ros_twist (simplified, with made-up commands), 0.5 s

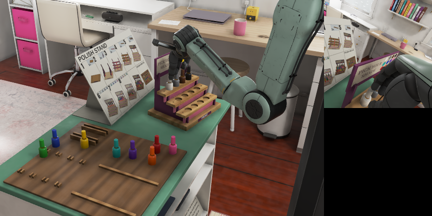R 343 -470 205, 18 -22 -96, -29 -94 16, 22, tips 19 36 149, 31 77 150, 9 77 150, -13 48 80. Base. Camera 480 900 803, -6 -87 -48, -100 6 2

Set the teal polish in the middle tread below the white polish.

twist: {linear: {x: 0.144, y: 0.186, z: -0.047}, angular: {x: 0.11, y: 0.01, z: -0.12}}
gripper: {position: 0.022}
thumb: {thumb_x: 0.000, thumb_y: 0.000, thumb_z: 0.000}
index: {index_x: 0.000, index_y: 0.000, index_z: 0.000}
middle: {middle_x: 0.000, middle_y: 0.000, middle_z: 0.000}
ring: {ring_x: 0.000, ring_y: 0.000, ring_z: 0.000}
cmd_vel: {linear: {x: 0.000, y: 0.000}, angular: {z: 0.000}}
